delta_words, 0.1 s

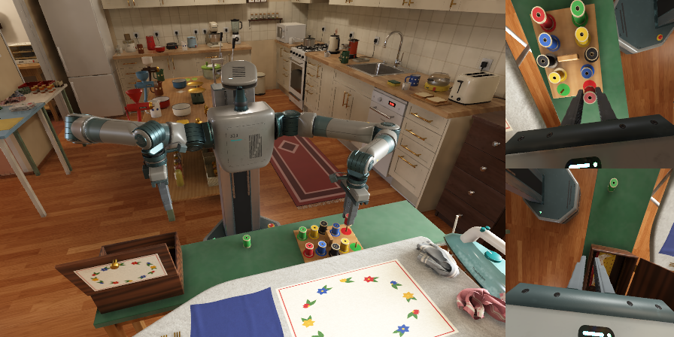R -307 597 725, 1 100 0, 29 0 -96, 20. L 354 754 804, 0 100 0, -15 0 99, 29. Base. Camera 1633, -2 54 84, 100 3 0

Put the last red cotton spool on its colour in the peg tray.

R right 0 L down 3 tipaway 0 close 4 B500500500
